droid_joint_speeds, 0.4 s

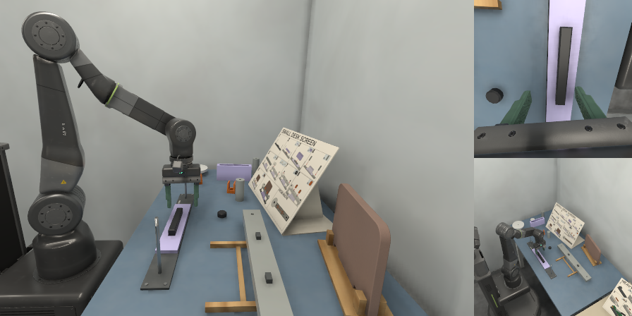R joints -24 12 108 0 59 106, 385 70 68, 0 0 -100, -99 -13 0, 70. Torso joints 257. Base. Camera 507 -652 405, 6 97 -25, 100 -6 3

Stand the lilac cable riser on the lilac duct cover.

[-0.36, 0.19, -0.49, 0.00, 0.30, -0.31, 0.39, 0.000, 0.000, 0.000, 0.000]
